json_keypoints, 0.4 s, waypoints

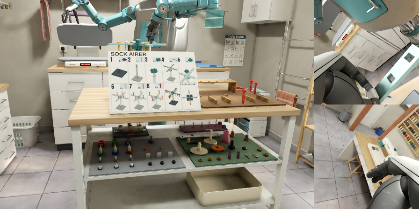R 389 -551 1311, 0 0 -100, 100 0 0, 96, tips 15 -12 123, 21 106 124, 4 106 125. L 365 193 1187, 19 -10 -98, 47 88 0, 7, tips 16 -30 124, 16 -60 125, 7 -43 70. Base. Camera 1560 1115 1208, -78 -56 -27, -59 81 2
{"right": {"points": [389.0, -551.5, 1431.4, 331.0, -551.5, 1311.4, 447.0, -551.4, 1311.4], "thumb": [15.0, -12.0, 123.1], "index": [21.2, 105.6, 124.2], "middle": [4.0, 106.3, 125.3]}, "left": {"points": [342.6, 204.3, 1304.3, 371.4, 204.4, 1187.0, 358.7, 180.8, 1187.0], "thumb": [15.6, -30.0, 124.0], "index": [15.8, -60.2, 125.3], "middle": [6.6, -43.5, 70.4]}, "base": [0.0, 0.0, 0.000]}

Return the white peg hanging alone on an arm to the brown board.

{"right": {"points": [389.4, -551.4, 1431.3, 331.4, -551.4, 1311.3, 447.4, -551.3, 1311.3]}, "left": {"points": [343.0, 203.9, 1312.4, 369.8, 201.4, 1195.0, 360.2, 183.8, 1194.9], "thumb": [16.4, -39.9, 121.3], "index": [17.3, -50.6, 122.4], "middle": [6.6, -43.5, 65.7]}, "base": [0.1, 0.0, 0.000]}
